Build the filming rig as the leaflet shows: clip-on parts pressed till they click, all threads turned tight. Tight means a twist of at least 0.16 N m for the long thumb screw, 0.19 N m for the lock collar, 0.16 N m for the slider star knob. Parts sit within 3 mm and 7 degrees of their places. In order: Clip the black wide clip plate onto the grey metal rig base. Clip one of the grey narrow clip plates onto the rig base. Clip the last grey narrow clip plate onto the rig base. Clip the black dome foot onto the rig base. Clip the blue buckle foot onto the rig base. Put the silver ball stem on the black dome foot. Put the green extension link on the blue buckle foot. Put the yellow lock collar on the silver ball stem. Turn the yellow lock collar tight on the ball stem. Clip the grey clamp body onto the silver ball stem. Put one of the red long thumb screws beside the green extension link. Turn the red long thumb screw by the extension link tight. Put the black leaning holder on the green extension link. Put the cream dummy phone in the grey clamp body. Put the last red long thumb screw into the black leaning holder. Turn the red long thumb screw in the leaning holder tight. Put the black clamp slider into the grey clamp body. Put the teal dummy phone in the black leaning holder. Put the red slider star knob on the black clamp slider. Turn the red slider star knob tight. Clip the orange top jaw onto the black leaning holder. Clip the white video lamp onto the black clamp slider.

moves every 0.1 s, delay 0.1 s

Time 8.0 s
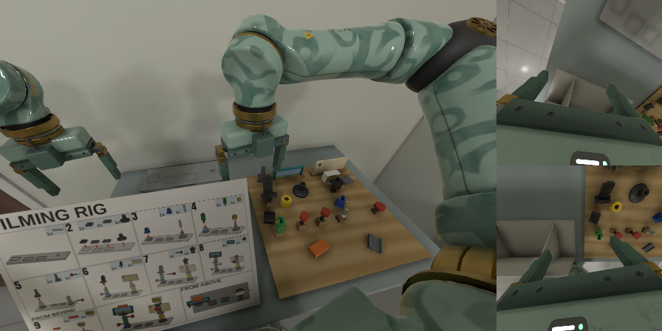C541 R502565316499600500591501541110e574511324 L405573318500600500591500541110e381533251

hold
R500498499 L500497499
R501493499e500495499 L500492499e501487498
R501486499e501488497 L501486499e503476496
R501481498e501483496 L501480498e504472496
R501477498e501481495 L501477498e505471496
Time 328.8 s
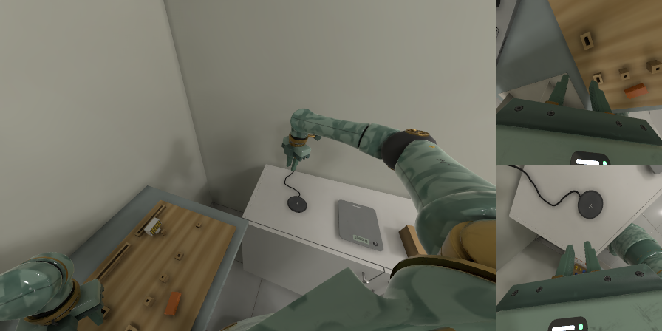C541 R546620384499600501548501412020e588555325 L406638263491598483585517549040e367553221

L558518522507529491500
L557518521507529493500
L553519520507527494500
L546519518507523495500
L529520511505514497500
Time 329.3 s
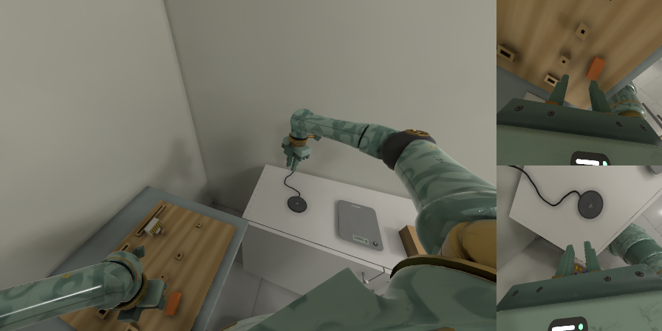C541 R546621384499600501548501412020e588555325 L436648274498600497600502500040e377565241

L513519505
L504513501
hold
hold
hold
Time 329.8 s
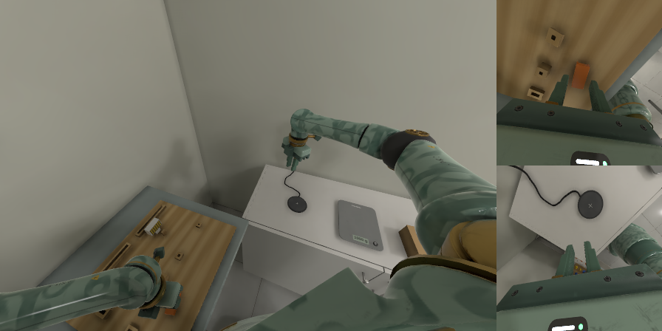C541 R546621384499600501548501412020e588555325 L441655276500600500600500492040e382572245

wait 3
L501507501500501500500
L502513501
L502515500500501501500
L501514500
L500508500
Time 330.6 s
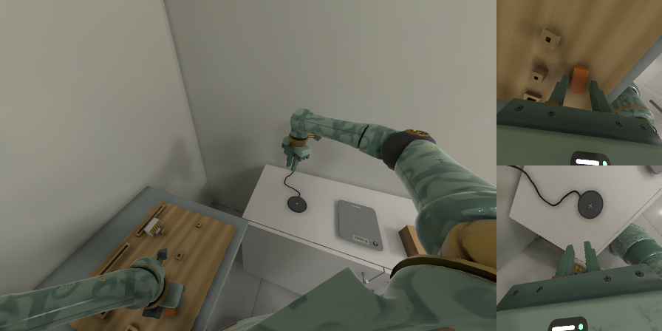C541 R546621384499600501548501412020e588555325 L442660276499600500600501490040e384575246

hold
hold
L500499499500500499460
hold
L500500500500500500500
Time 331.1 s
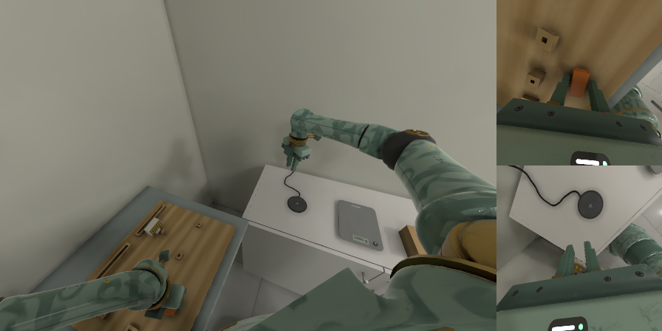C541 R546621384499600501548501412020e588555325 L442662277500600500600500490025e385576245

hold
hold
hold
L495486502
L489471504500499499500
L481459507500499497500
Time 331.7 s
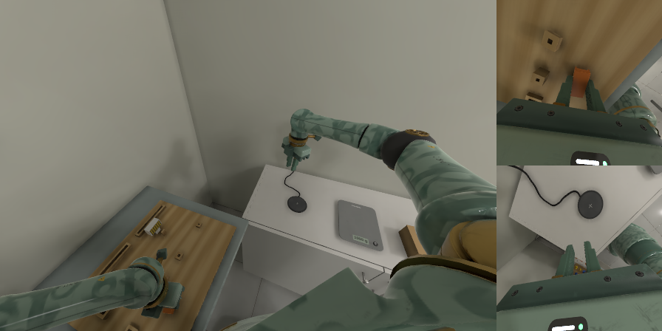C541 R546621384499600501548501412020e588555325 L440657277500600500600500490025e383574245

L473453508499499496500
L466453502499499496500
L461456493499499496500
L457464481499499496500
L455475471499499496500
